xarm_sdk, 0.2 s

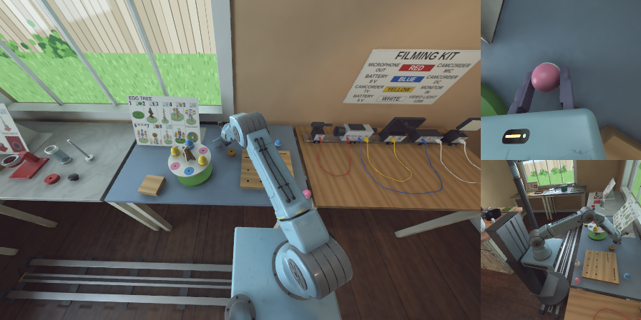R 717 329 35, 42 35 -83, 65 -76 1, 39. Base. Head 2 53. Camera 14 187 777, 61 2 -80, 4 -100 0
arm.set_servo_cartesian([716.8, 328.6, 35.3, 179.6, -33.4, 40.6])
arm.set_gripper_position(464)
base.move(0.0, 0.0, 0.0)
head.move(2.0, 52.7)

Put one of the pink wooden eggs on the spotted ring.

arm.set_servo_cartesian([713.3, 330.9, 56.8, 179.6, -33.4, 41.1])
arm.set_gripper_position(350)
base.move(0.0, 0.1, 0.0)
